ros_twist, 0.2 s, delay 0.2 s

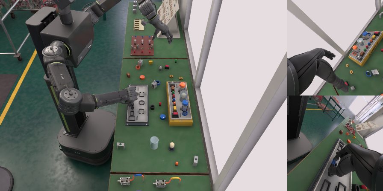R 451 -160 38, 0 0 -100, -26 97 0, 12, tips 13 22 105, 12 57 105, 6 37 54, -8 33 49, -18 33 44. L 553 134 295, 0 0 -100, -100 0 0, 81, tips 13 11 103, 20 -89 104, 5 -90 105, -8 -34 55, -18 -32 51. Base. Camera 780 -1011 1090, -19 65 -74, 96 28 1

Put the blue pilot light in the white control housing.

right_twist: {linear: {x: 0.000, y: 0.000, z: 0.000}, angular: {x: 0.00, y: 0.00, z: 0.00}}
right_gripper: {position: 0.000}
right_thumb: {thumb_x: 0.000, thumb_y: 0.000, thumb_z: 0.000}
right_index: {index_x: 0.000, index_y: 0.000, index_z: 0.000}
right_middle: {middle_x: 0.000, middle_y: 0.000, middle_z: 0.000}
right_ring: {ring_x: 0.000, ring_y: 0.000, ring_z: 0.000}
right_little: {little_x: 0.000, little_y: 0.000, little_z: 0.000}
left_twist: {linear: {x: 0.000, y: 0.000, z: 0.000}, angular: {x: 0.00, y: 0.00, z: 0.00}}
left_gripper: {position: 0.081}
left_thumb: {thumb_x: 0.000, thumb_y: 0.000, thumb_z: 0.000}
left_index: {index_x: 0.000, index_y: 0.000, index_z: 0.000}
left_middle: {middle_x: 0.000, middle_y: 0.000, middle_z: 0.000}
left_ring: {ring_x: 0.000, ring_y: 0.000, ring_z: 0.000}
left_little: {little_x: 0.000, little_y: 0.000, little_z: 0.000}
cmd_vel: {linear: {x: 0.000, y: 0.000}, angular: {z: 0.00}}
